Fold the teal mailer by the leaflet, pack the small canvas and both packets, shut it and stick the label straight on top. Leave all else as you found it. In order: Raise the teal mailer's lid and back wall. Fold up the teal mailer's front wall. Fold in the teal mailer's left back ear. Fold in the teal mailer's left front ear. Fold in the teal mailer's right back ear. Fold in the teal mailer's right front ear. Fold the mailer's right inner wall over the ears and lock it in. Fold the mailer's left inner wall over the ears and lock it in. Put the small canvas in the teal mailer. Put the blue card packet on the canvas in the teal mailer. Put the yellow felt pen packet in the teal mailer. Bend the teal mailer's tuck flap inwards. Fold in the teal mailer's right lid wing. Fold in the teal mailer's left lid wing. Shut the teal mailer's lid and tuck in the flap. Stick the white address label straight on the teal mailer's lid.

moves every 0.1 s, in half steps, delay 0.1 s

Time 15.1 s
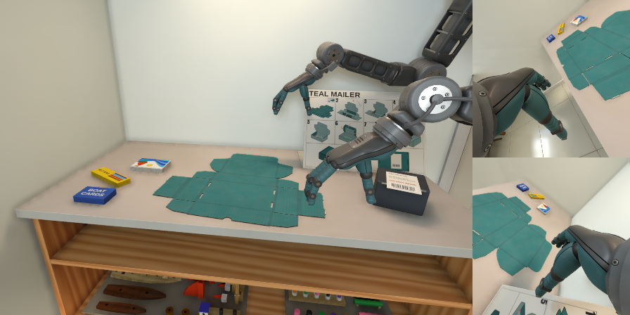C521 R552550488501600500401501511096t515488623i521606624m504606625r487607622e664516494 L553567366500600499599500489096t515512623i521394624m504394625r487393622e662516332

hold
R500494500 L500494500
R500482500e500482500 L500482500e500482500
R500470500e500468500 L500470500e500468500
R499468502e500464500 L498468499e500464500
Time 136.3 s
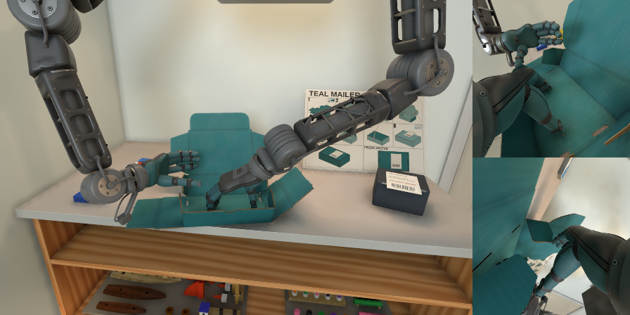C521 R475574409598508518482497598096t515488623i521606624m504606625r488607621e409485396 L501594401498597523600502498090t515507624i521404627m504400625r487399622e604511409

R492516503488500495500
R493516505488500495500 Lm497498502r500499500
R499512502490500496500
R500508497491500498500
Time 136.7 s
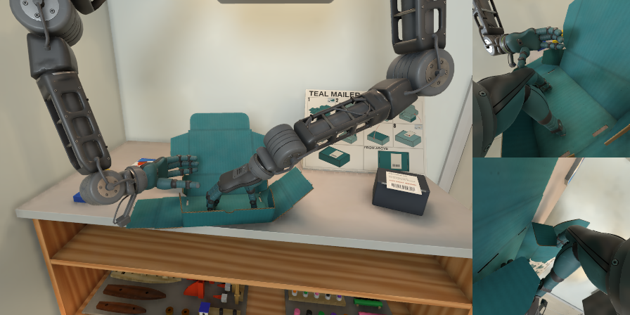C521 R474577409598507518482505598096t515488623i520606624m504606625r488607621e409486397 L501594401498597523600502498090t515507624i521404627m504400626r487399622e604511409

R500508494493500499500
R502508483 Lm497497501
R507508471
R509508463
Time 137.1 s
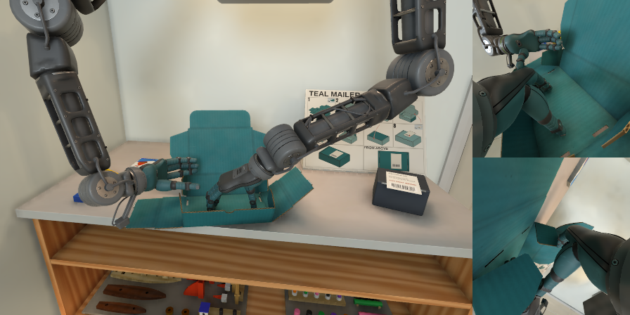C521 R474577407598507518482507598096t515488623i517605624m504606625r488607621e409486397 L501594401498597523600502498090t515507624i521404627m504400626r487399622e604510409

R509506465495500496500i505501500
R506506468497500495500i505501500
R507506474500500497500i505501500
R505506483506500500500
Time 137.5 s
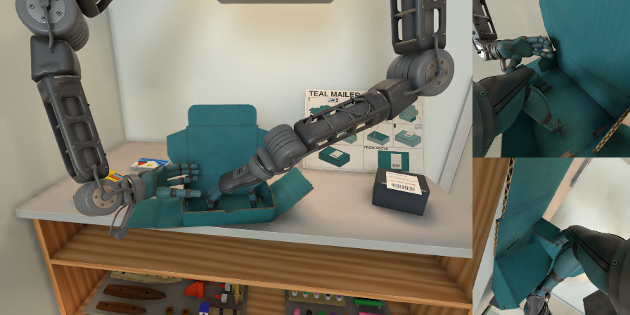C521 R476579400598506518481508598096t515488623i521606624m504606625r488607621e413488394 L501594401498597523600502498090t515507624i521404627m504399625r487399622e604511409

R502506491508500499500
R500508497508500499500
R500508500507500501500i500499500
R500506500507500501500t504500500i499500500
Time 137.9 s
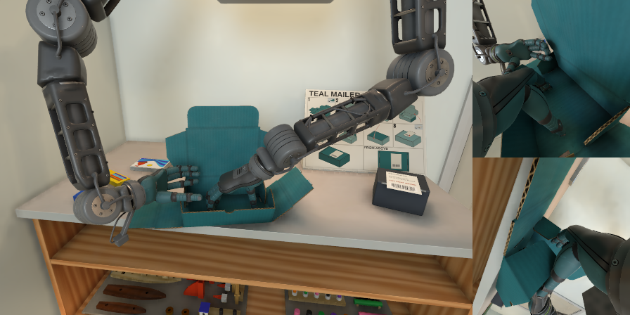C521 R477580398598505518481504598096t512488623i524606624m504606625r488607621e418491393 L501594401498597523600502498090t515507624i521404627m504399625r487399622e604510409

Ri499500500 Lm497497501
Rt508499500
R500504503501500498500t509499500i499499500
Rt509499500 Lm497497502
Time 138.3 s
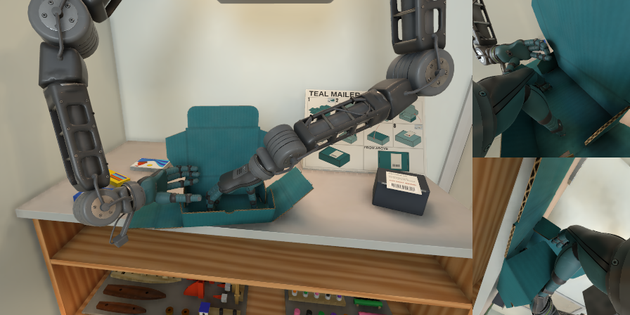C521 R476580398598506518482502598096t511488623i522606624m504606625r488607621e419491393 L501594401499597523600502498090t515507624i521404627m504399625r487398622e604510409

Rt509499500
Rt509499500 Lr501501500
Rt509499500
Rt509499500
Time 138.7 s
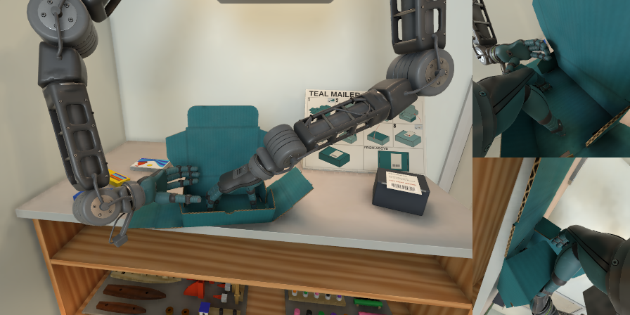C521 R476580398598506518482502598096t514488622i521605624m504606625r488607621e418491393 L501594401498597523600502498090t515507624i521404627m504400625r488399622e604511409

Rt509499500
Rt510500500
Lr499500500
Rt508504501i500497501m500497500r500497500
R502504504t508506501i500496501
R502506507506500500500t504507503i500498501m500498500
R502506510t500504502i500496501r500497500
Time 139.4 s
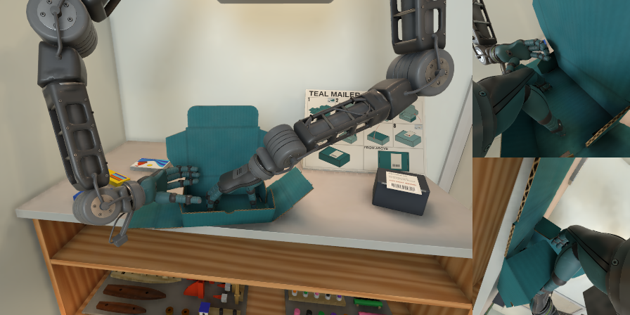C521 R476580398598506518482502598096t517492623i521603625m504604625r488604621e418491393 L501594401498597523600502498090t515507624i521404627m504400625r487399622e604511409

R501508511508498499500t500511502i500493502m500498500r500494500 Lm496496502
R501508508t503518501i500489502m500495500
R502506507t505527501i500486502m500492501r500495500
R502506507504500498500t506525499i500486501m500492501
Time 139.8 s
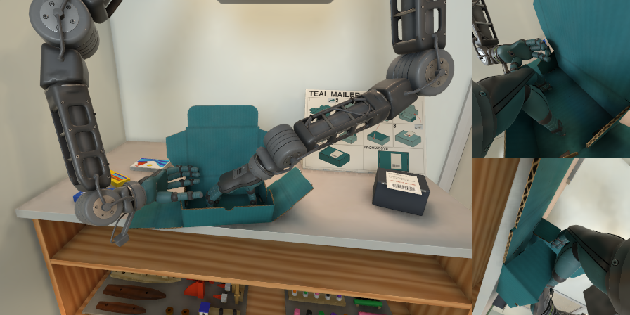C521 R476581400598507518482500598075t510507625i520594627m504600625r488599621e419492393 L501594402498597523600502498090t515507624i521404627m504399625r487399622e604511409

R502506507506500500500t505520497i501487499m500492500r500495500
R502504507t504507498i501491498m500488499
R499504507503498500500t503494500i501499499m500492499
R499504507t502489501i501503499m500496499r500498500
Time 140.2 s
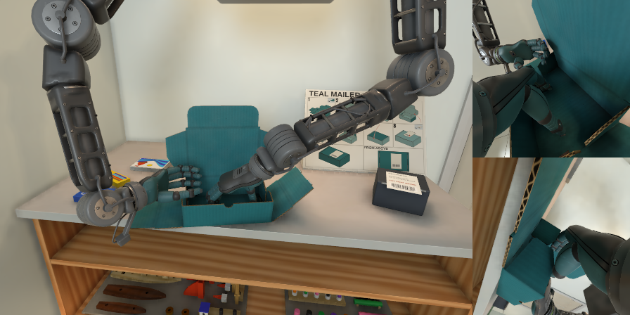C521 R477581400598507518482498598038t513529623i520578626m504588625r488594621e419492394 L501594402498597523600502498090t515507624i521404627m504399625r487399622e604511409

R499506507t502490501i501502500m500496500r500492500 Lm497496501
R501506508503500500500t502484500i501507499m500501500r500494500
R499506510t503491500i501502499m500495500r500490500
R499508510503500500500t504489500i502506499m500499500r500497500
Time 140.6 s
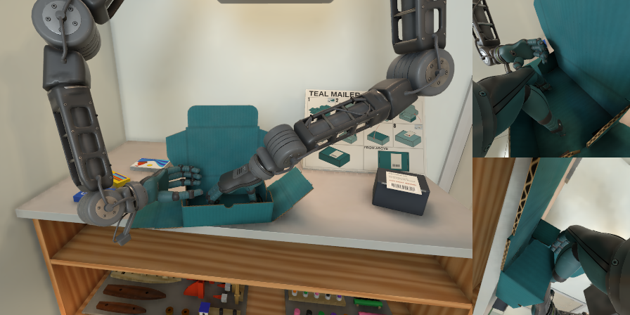C521 R477581401598507519481496598051t511516624i519580625m504585625r488587621e419492394 L501594402499597523600502498090t515507624i521404627m504399625r487399622e604510409

R499508510503498500500t505496500i503502500m500498500r500498500
R499510510503498500500t505498500i502503500m500498500r500498500 Lm497496502
R499512510503498500500t506502501i503499501
R499512513504500498500t505503500i502499500m500499500r500495500 Lr501499500
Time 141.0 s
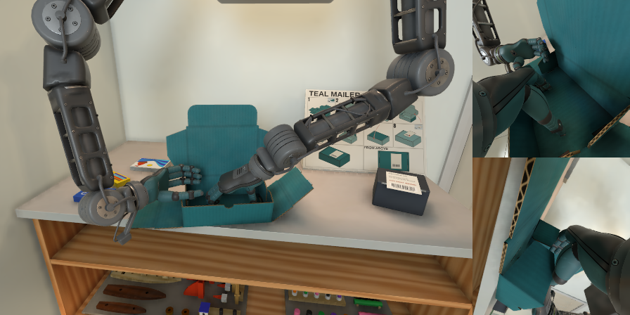C521 R477581402598508520481495598053t510512624i519579625m504582625r488583621e419492394 L501594401499597523600502498090t515507624i521404627m504399625r487399622e604510409

R499512513504500498500t505514499i502493499m500496499r500493500
R499514513506500500500t506524496i502488498m500492499
R498514511506498500500t506527493i502486497m500490498r500494500
R499512513t505520494i502489498m500490499 Lr499501500
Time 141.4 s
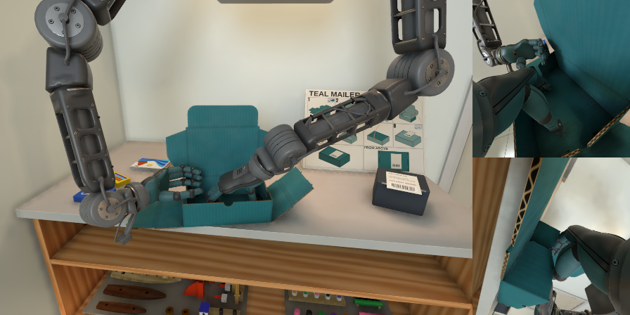C521 R477582403598509520481491598024t513532622i519565623m504576624r488576621e420493394 L501594401498597523600502498090t515507624i521404627m504399625r488398622e604510409

R499510513504498498500t503510497i501494499m500492499r500495500
R498510514504500498500t502502501m500494500
R501512514504500498500t502498503i501501501
R502512513504500498500t503493504i502504502m500499501 Lm495497501
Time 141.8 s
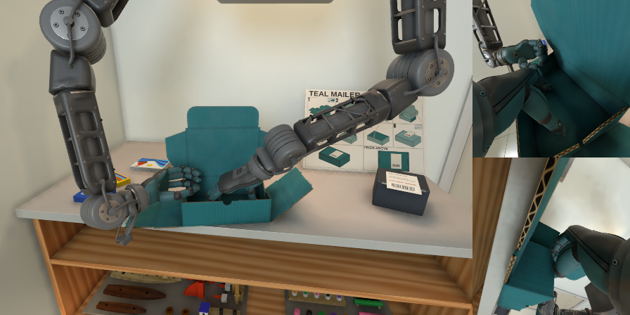C521 R476582403597509521480488597004t513543619i519558622m504566623r488571621e422494394 L501594402499597523600502498091t515507624i521404627m505398625r487399622e604511409

Rt503492503i502506502m500501501
Rt504491503i502506502
Rt504492503i502506502m500502501
Rt505493502 Lm495498501
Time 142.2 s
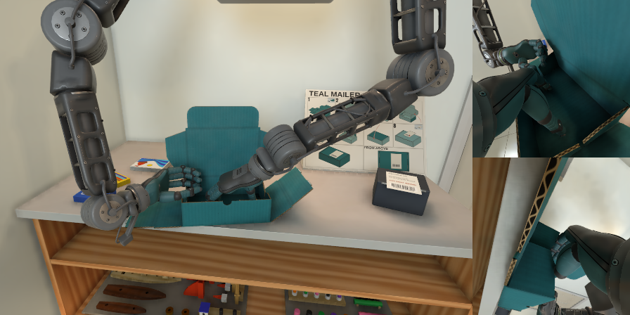C521 R476583404597509521480487597014t510535622i519562624m504567624r488570621e422495395 L501594402499597523600502498091t515507624i521404627m505398625r487399622e604510409

Rt505494502i502505501 Lr501500500
Rt506495501i501505500m500501500 Lm494498501
Rt506494501i501506500m500502500 Lm494499501
R498512509t506491501i501510501m500505500r499503500
R499514507501498498500t505488501i501513501m500507500r500506500
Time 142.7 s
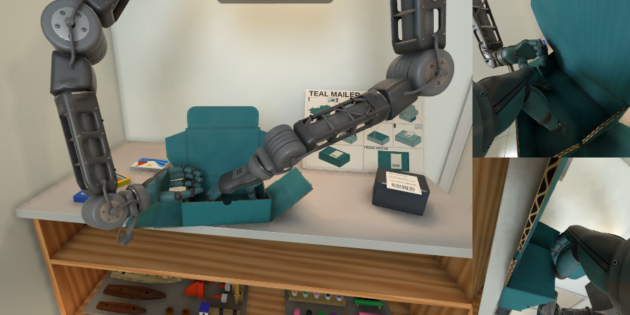C521 R477583404597510521480487597020t509531623i519563624m504569625r488570621e422495395 L501594402499597523600502498091t515507624i521404627m504398625r488399622e604511409

R499516507500498500500t505487501i502512501m500506500r500506500 Lm495499502
R499516504500500500500t507487501i504512501
R495516503500500500500t508486501i505511501 Lm495500502
Rt510486501i506511501
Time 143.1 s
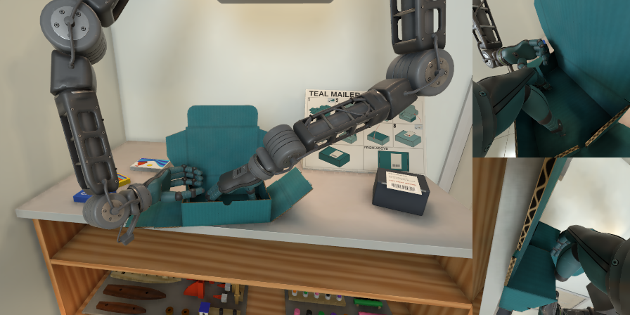C521 R477583404597511521480487597033t507525623i517570624m504576625r488576621e422494394 L501594402499597523600502498091t515507624i521404627m504398625r488399622e604510409

Rt512486502i506510501
Rt514487502i507510501
Rt515487501
Rt517489501i507508500 Lm496500503
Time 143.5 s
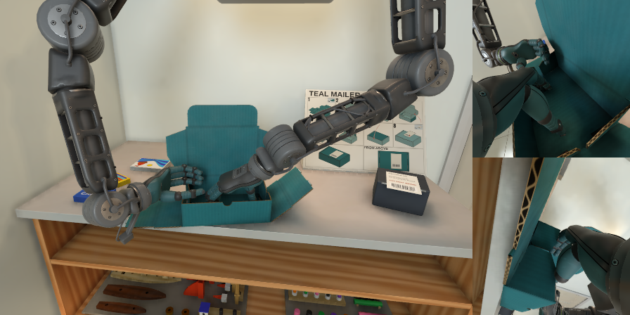C521 R477583403597513521481487597041t506519623i518576625m504576625r488577621e421493394 L501594402499597523600502498091t515507624i521404627m504398625r488399622e604510409

Rt519489501i508507500 L510516501
Rt520489501i507507500 L510506501
Rt521490500 L510496501m496500502
Ri507506500 L507486501
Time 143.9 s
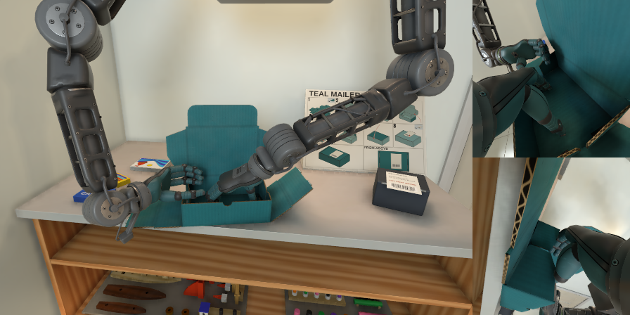C521 R477582403597513521481487597044t508517624i519577626m504576625r488577621e420493394 L501593402499597523600501498091t515507624i521404627m503398627r488399622e604510409

L506472500m498503500
R493522505i508506499 L504462501t500498500i500494498m502498498r500502500
Rt517490500i508506499 L504450498499498502500t500488500i500504498m503508498r500512500
Ri508506500 L504438495495496506500
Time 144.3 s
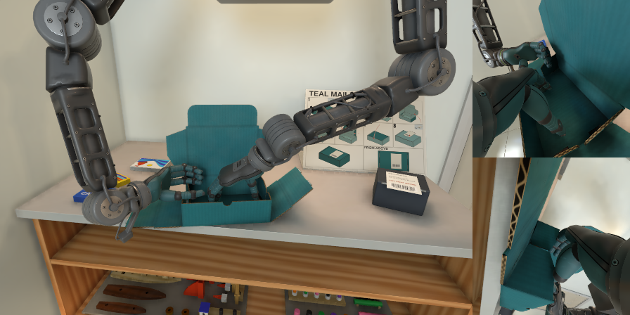C521 R477582404597513520481487597043t511518624i520576625m504576625r488577621e420493394 L502588402503597523600498498091t515507624i521403627m501398627r488400622e606510410

L513430498491494511500t500490500i500506499m502510500r500512500
L523428499488492516500t500491500i500509500m501511500r500505500
Rt516489500 L544438504488492519500t500496500i500510500m501512500r500505500
L567454511488492519500t500497500m500505500r500504500
